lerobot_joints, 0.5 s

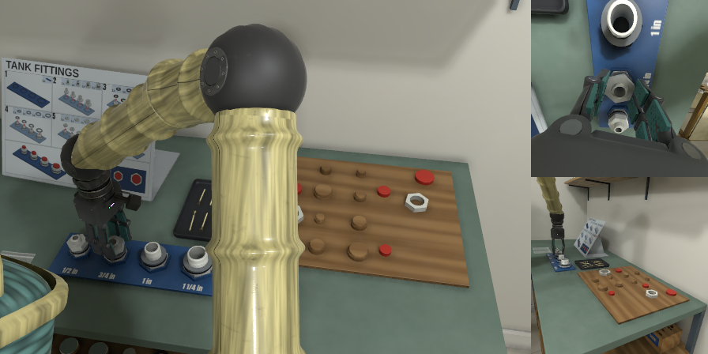R joints 139 -2 47 106 -37 -49 172, 600 167 61, -1 2 -100, -96 28 1, 42. Torso joints 509. Base. Camera -39 -262 869, 73 11 -67, 14 -99 -1
{"j1.pos": 139.2, "j2.pos": -1.7, "j3.pos": 47.1, "j4.pos": 105.9, "j5.pos": -36.6, "j6.pos": -48.7, "j7.pos": 172.4, "grip.pos": 37, "t1.pos": 508.9, "forward.pos": 0.0, "left.pos": 0.0, "turn_left.pos": 0.0}

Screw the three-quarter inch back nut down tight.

{"j1.pos": 139.1, "j2.pos": -1.7, "j3.pos": 47.1, "j4.pos": 105.9, "j5.pos": -36.6, "j6.pos": -48.7, "j7.pos": 172.4, "grip.pos": 48, "t1.pos": 508.9, "forward.pos": 0.1, "left.pos": 0.0, "turn_left.pos": 0.0}
